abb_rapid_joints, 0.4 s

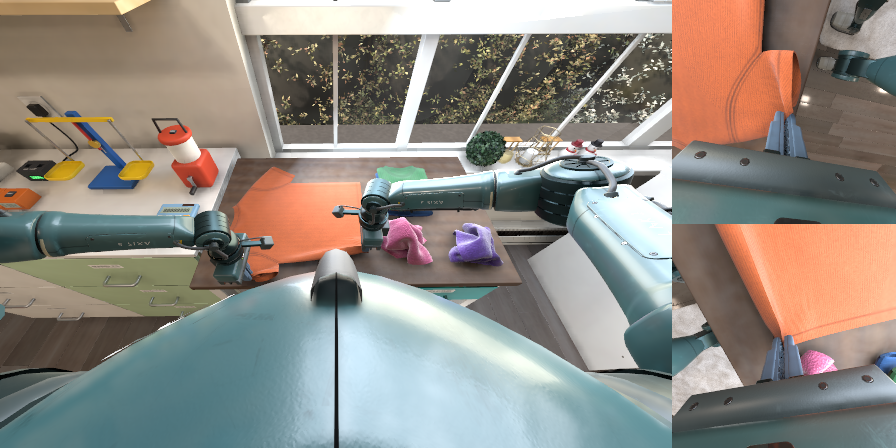R joints 73 25 -107 91 -107 66 -18, 427 -85 813, 0 1 -100, 100 -1 0, 4. L joints 70 56 -110 115 -118 63 -22, 338 237 813, -1 0 -100, -100 -1 1, 4. Torso joints 460. Base. Head 0 54. Camera 102 0 1377, 58 0 -81, 0 -100 0
T_ROB_R: MoveAbsJ [73.0,25.0,-107.0,90.9,-106.6,66.1,-17.9], vmax, fine, tool0;
T_ROB_R: g_MoveTo 3.9;
T_ROB_L: MoveAbsJ [70.4,55.9,-110.2,115.2,-117.5,63.4,-21.7], vmax, fine, tool0;
T_ROB_L: g_MoveTo 3.5;
Set_torso [459.5];
Set_base [0.0,0.0,0.0];
Set_head [0.1,54.4];

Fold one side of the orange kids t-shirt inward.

T_ROB_R: MoveAbsJ [73.6,26.9,-109.4,98.9,-109.4,66.1,-11.1], vmax, fine, tool0;
T_ROB_R: g_MoveTo 0.9;
T_ROB_L: MoveAbsJ [68.7,59.0,-111.3,122.0,-122.3,64.4,-17.1], vmax, fine, tool0;
T_ROB_L: g_MoveTo 1.4;
Set_torso [458.6];
